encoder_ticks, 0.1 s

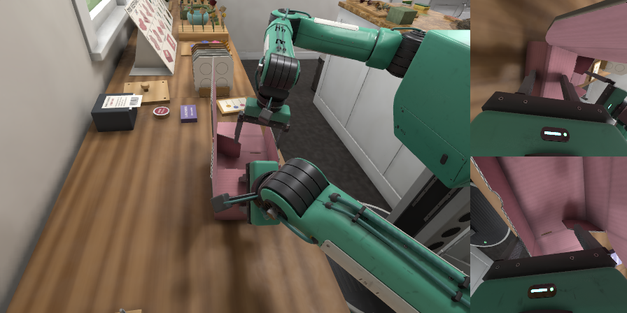R joints 94 31 -90 106 85 -90 -2, 571 -91 868, 14 -3 -99, 96 -23 14, 104. L joints 84 44 -82 98 103 -57 48, 642 98 882, 16 -63 -76, -8 -78 62, 52. Torso joints 487. Base. Camera 740 443 1310, -15 -73 -67, -99 16 5
3116,2398,1020,3249,3020,1023,2024,104,2999,2547,1118,3162,3215,1396,2595,52,487,0,0,2048

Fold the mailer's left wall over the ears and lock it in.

3107,2398,1020,3240,3033,1025,2015,103,3075,2510,1040,3194,3088,1348,2703,51,485,0,0,2048
